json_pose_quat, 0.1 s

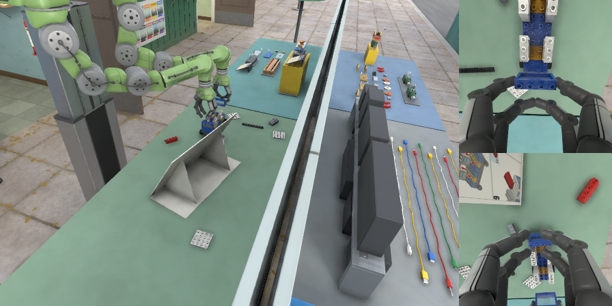R 431 215 159, 3 -2 -100, -100 8 -3, 16, tips 18 -16 147, 18 16 147, -18 16 146, -18 -16 147. L 422 446 136, 0 -1 -100, -100 -2 0, 56, tips 18 36 146, 18 -36 146, -18 -5 139, -18 5 139. Base. Camera 950 -922 880, -25 75 -61, 94 35 5
{"right": {"position": [0.431, 0.215, 0.159], "rotation": [0.004, -0.679, 0.734, -0.015], "gripper": 0.016, "thumb": [0.018, -0.016, 0.147], "index": [0.018, 0.016, 0.147], "middle": [-0.018, 0.016, 0.146], "ring": [-0.018, -0.016, 0.147]}, "left": {"position": [0.422, 0.446, 0.136], "rotation": [0.002, 0.715, -0.699, 0.004], "gripper": 0.056, "thumb": [0.018, 0.036, 0.146], "index": [0.018, -0.036, 0.146], "middle": [-0.018, -0.005, 0.139], "ring": [-0.018, 0.005, 0.139]}, "base": [0.000, 0.000, 0.000]}

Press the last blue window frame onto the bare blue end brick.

{"right": {"position": [0.427, 0.231, 0.130], "rotation": [0.001, -0.708, 0.707, -0.003], "middle": [-0.018, 0.017, 0.147]}, "left": {"gripper": 0.042, "thumb": [0.019, -0.004, 0.131], "index": [0.014, 0.018, 0.120], "middle": [-0.018, 0.016, 0.126], "ring": [-0.018, -0.015, 0.127]}}
